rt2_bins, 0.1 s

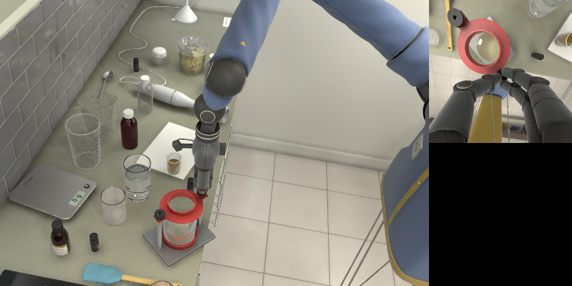R 672 21 1095, 0 1 -100, 15 -99 -1, 0, tips 0 -9 177, 15 11 178, -15 9 178. Base. Camera 559 892 2022, 8 -75 -66, -98 -18 8

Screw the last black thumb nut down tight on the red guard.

0 128 128 127 128 128 128 255 128 129 128 128 128 128 128 128 128 128 128 128
